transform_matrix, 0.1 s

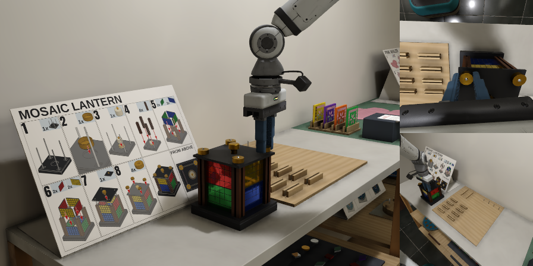R 531 252 155, 0 0 -100, 3 100 0, 24. Camera 119 1107 423, 55 -80 -24, -83 -56 -2
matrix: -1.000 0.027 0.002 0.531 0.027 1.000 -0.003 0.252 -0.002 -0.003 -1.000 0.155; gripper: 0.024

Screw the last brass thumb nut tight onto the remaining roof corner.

matrix: -0.857 0.516 0.000 0.530 0.516 0.857 -0.003 0.251 -0.002 -0.003 -1.000 0.157; gripper: 0.013
